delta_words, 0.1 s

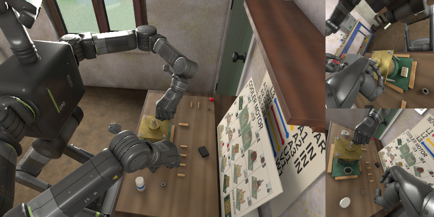R -19 581 338, -1 100 0, 75 1 66, 9, tips 18 30 106, 18 64 108, 6 43 74, -10 40 66, -21 39 60. L -1 639 585, 8 99 -9, 77 -1 64, 3, tips 17 -34 107, 19 -58 108, 6 -45 62, -10 -43 56, -22 -42 50. Base. Camera 744, -2 70 71, 100 3 0

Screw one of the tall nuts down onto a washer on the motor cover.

R right 0 tipaway 0 close 1i500500500m500500500r500500500l500500500 L left 3 down 1 away 1 cw 24 tipleft 1 close 3t501494497i501509495m500500500r500500500l500500500 B500500500
